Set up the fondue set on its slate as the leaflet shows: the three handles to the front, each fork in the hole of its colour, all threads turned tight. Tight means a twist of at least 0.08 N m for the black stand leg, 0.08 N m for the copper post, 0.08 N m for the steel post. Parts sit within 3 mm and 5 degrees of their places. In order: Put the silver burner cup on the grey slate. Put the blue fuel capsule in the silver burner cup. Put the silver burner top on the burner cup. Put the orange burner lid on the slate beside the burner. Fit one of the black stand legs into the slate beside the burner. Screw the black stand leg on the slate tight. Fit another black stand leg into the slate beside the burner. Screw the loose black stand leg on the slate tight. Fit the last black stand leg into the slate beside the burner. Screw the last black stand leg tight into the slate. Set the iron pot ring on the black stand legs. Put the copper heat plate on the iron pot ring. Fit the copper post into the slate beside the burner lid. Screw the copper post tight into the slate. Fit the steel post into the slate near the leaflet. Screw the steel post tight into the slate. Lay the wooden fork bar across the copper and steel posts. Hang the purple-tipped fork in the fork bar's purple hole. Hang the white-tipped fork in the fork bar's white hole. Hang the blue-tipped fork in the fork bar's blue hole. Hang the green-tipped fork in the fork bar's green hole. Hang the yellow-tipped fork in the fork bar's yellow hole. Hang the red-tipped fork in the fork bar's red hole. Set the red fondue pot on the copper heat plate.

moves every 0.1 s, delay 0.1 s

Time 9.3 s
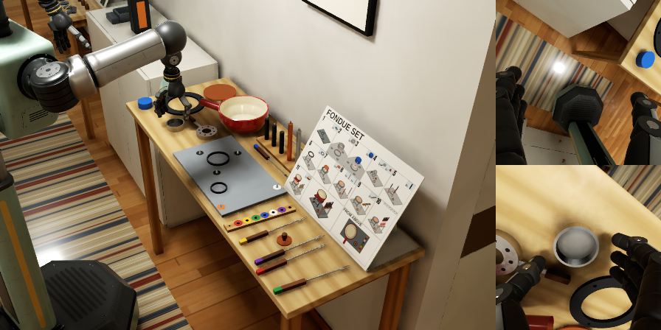C536 R427766702496600501408496539080t500450645i523547646m500547646r477547646e440663634 L325730774534594500580471447126t500576645i523426647m500426647r477426647e236666739

hold
hold
R501501498
hold
R501501498
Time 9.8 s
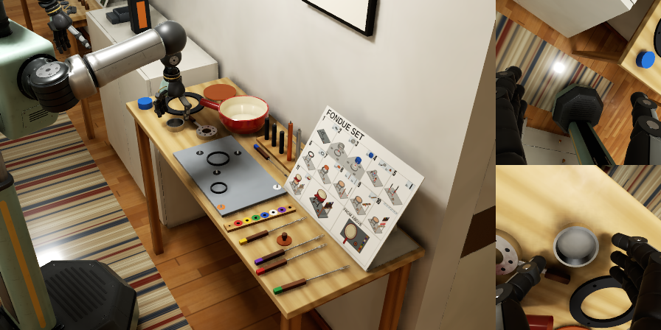C536 R427766702496600501408496539080t500450645i523547646m500547646r477547646e440663634 L325730774534594500580471447126t500576645i523426647m500426647r477426647e235666739

hold
hold
hold
R500510498
R500519499
